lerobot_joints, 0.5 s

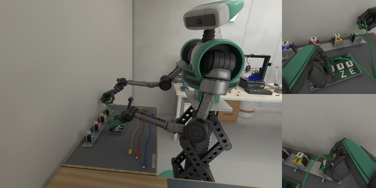R joints 33 12 -4 61 51 -56 -1, 625 -169 79, 1 62 -79, 100 0 1, 5, tips 17 33 106, 18 60 108, 6 45 64, -10 42 57, -22 41 52. L joints 8 12 -21 93 32 -46 28, 494 25 42, 2 -61 -79, -100 -1 -2, 5, tips 18 -33 106, 18 -59 108, 7 -45 63, -10 -42 56, -22 -42 51. Torso joints 381. Base. Camera 269 892 562, 9 -94 -34, -99 -10 2
{"right_j1.pos": 32.8, "right_j2.pos": 12.1, "right_j3.pos": -4.1, "right_j4.pos": 60.9, "right_j5.pos": 51.0, "right_j6.pos": -55.9, "right_j7.pos": -0.6, "right_grip.pos": 5, "right_thumb_x.pos": 17.5, "right_thumb_y.pos": 32.9, "right_thumb_z.pos": 106.2, "right_index_x.pos": 18.1, "right_index_y.pos": 60.0, "right_index_z.pos": 107.9, "right_middle_x.pos": 6.2, "right_middle_y.pos": 45.0, "right_middle_z.pos": 63.5, "right_ring_x.pos": -10.3, "right_ring_y.pos": 42.4, "right_ring_z.pos": 57.0, "right_little_x.pos": -21.7, "right_little_y.pos": 41.3, "right_little_z.pos": 51.7, "left_j1.pos": 7.8, "left_j2.pos": 11.8, "left_j3.pos": -21.3, "left_j4.pos": 93.4, "left_j5.pos": 31.6, "left_j6.pos": -46.2, "left_j7.pos": 28.1, "left_grip.pos": 5, "left_thumb_x.pos": 17.5, "left_thumb_y.pos": -32.8, "left_thumb_z.pos": 106.4, "left_index_x.pos": 18.1, "left_index_y.pos": -59.5, "left_index_z.pos": 108.2, "left_middle_x.pos": 6.7, "left_middle_y.pos": -45.2, "left_middle_z.pos": 62.8, "left_ring_x.pos": -9.8, "left_ring_y.pos": -42.5, "left_ring_z.pos": 56.2, "left_little_x.pos": -22.1, "left_little_y.pos": -41.9, "left_little_z.pos": 50.7, "t1.pos": 381.0, "forward.pos": 0.0, "left.pos": 0.0, "turn_left.pos": 0.0}

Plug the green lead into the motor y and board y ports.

{"right_j1.pos": 33.5, "right_j2.pos": 13.1, "right_j3.pos": -7.9, "right_j4.pos": 58.1, "right_j5.pos": 54.1, "right_j6.pos": -52.2, "right_j7.pos": -0.3, "right_grip.pos": 0, "right_thumb_x.pos": 17.5, "right_thumb_y.pos": 34.9, "right_thumb_z.pos": 105.2, "right_index_x.pos": 18.6, "right_index_y.pos": 55.8, "right_index_z.pos": 105.8, "right_middle_x.pos": 6.2, "right_middle_y.pos": 45.0, "right_middle_z.pos": 63.6, "right_ring_x.pos": -10.6, "right_ring_y.pos": 41.9, "right_ring_z.pos": 56.5, "right_little_x.pos": -21.2, "right_little_y.pos": 41.1, "right_little_z.pos": 51.5, "left_j1.pos": 9.4, "left_j2.pos": 13.1, "left_j3.pos": -24.3, "left_j4.pos": 90.3, "left_j5.pos": 32.6, "left_j6.pos": -42.9, "left_j7.pos": 29.5, "left_grip.pos": 0, "left_thumb_x.pos": 18.4, "left_thumb_y.pos": -41.8, "left_thumb_z.pos": 102.3, "left_index_x.pos": 20.1, "left_index_y.pos": -49.5, "left_index_z.pos": 102.2, "left_middle_x.pos": 6.7, "left_middle_y.pos": -44.5, "left_middle_z.pos": 63.7, "left_ring_x.pos": -9.9, "left_ring_y.pos": -42.7, "left_ring_z.pos": 56.0, "left_little_x.pos": -21.8, "left_little_y.pos": -41.9, "left_little_z.pos": 50.6, "t1.pos": 380.5, "forward.pos": 0.1, "left.pos": 0.1, "turn_left.pos": 0.0}
